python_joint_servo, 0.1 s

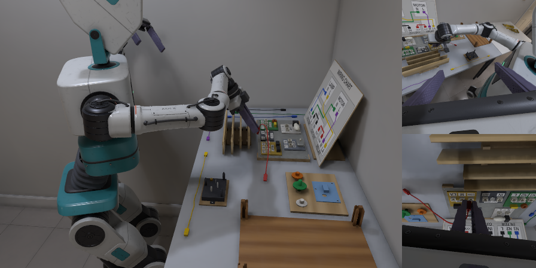R joints 84 3 -83 74 -129 95 -83, 603 -7 98, 48 -18 -86, 47 88 8, 12. L joints 51 81 19 126 -36 91 30, 244 211 421, 31 -75 -58, -70 -59 40, 128. Torso joints 305. Base. Camera 138 -1082 699, 19 86 -47, 97 -24 -5
right.servo_j([1.461, 0.044, -1.447, 1.285, -2.254, 1.651, -1.441])
right.gripper.move(0.012)
left.servo_j([0.888, 1.410, 0.331, 2.191, -0.637, 1.584, 0.522])
left.gripper.move(0.128)
torso.move(0.305)
base.move(0.000, 0.000, 0.000)

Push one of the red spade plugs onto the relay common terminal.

right.servo_j([1.452, 0.012, -1.511, 1.192, -2.294, 1.571, -1.548])
right.gripper.move(0.000)
left.servo_j([0.888, 1.410, 0.330, 2.191, -0.636, 1.583, 0.521])
